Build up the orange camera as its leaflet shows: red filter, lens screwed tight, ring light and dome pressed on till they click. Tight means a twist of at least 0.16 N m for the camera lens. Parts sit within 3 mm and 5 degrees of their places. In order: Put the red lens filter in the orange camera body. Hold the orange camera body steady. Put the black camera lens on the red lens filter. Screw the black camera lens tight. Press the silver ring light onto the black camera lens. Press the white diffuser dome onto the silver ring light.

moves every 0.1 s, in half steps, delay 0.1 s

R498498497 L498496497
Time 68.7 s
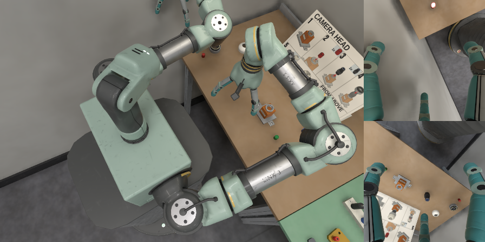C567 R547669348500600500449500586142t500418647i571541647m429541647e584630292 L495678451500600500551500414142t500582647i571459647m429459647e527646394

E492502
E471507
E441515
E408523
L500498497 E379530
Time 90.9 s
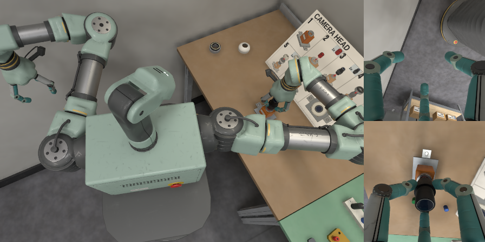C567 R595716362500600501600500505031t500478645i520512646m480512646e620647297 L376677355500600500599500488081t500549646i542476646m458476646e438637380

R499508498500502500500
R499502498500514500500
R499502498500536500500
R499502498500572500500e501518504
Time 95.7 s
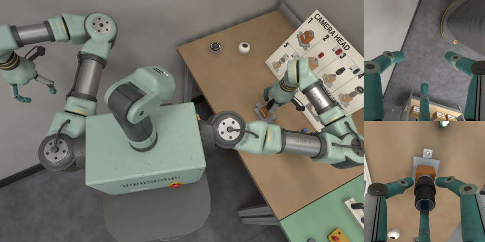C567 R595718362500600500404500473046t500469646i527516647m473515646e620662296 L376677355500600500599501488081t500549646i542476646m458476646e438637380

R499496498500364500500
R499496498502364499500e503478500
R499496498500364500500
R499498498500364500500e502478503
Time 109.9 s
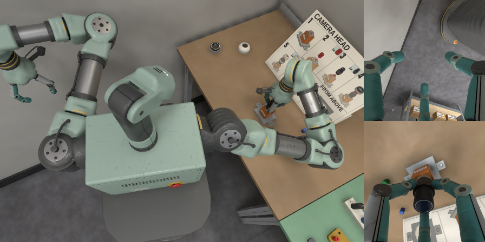C567 R595718362500600500549500587030t500476646i519512646m480512646e615685300 L377677355500600500599501488081t500549646i542476646m458476646e438637380

R500494497500484500500t500499500i499500500m501500500
R500494497502468499500t500499500i501501500m499501500e508476497
R500494497502450499500t500498500i502501500m498501500
R500496497500418500500t500498500i502501500m498502500
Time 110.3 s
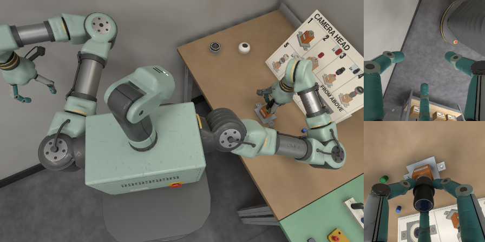C567 R595718362500600500533500594036t500473646i522514647m478513646e616681299 L376677355500600500599500488081t500549646i542476646m458476646e438637380

R499498498500390500500t500496500i505502500m496503500
R498498497500372500500t500496500i506502500m496502500
R498496497500366500500i504501500e515440493
R498496497500364500500m498500500
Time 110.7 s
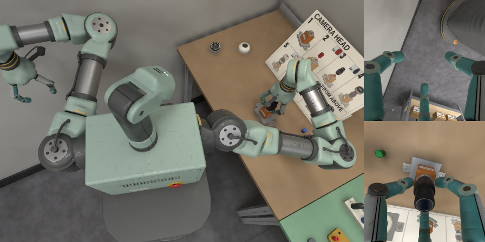C567 R595718362500600500463500593046t500469646i527516647m474515646e618673297 L377677355500600500599501488081t500549646i542476646m458476646e438637380

R497496500500364500500
R499496498502366499500e506464501
R499496498502366499500
R498496497500364500500e504472502
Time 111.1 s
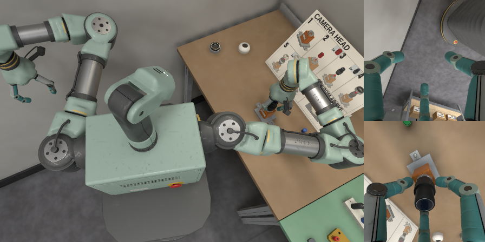C567 R595718362500600500406500535046t500469646i527516647m473515646e620665296 L376677355500600500599501488081t500549646i542476646m458476646e438637380

R498498497500364500500
R498498497500364500500e502476506
R499498498502364499500
R499496498502364499500
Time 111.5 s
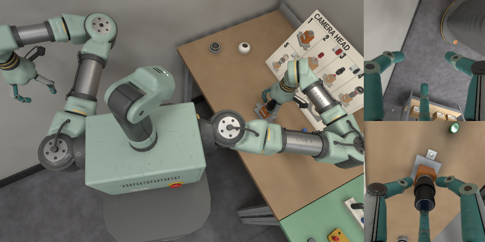C567 R595718362500600500412500453046t500469646i527516647m473515646e620660296 L376677355500600500599501488081t500549646i542476646m458476646e438637380

R499496498500364500500e504474502
R499496498500364500500
R499496498500366500500
R499496498502366499500e501480504
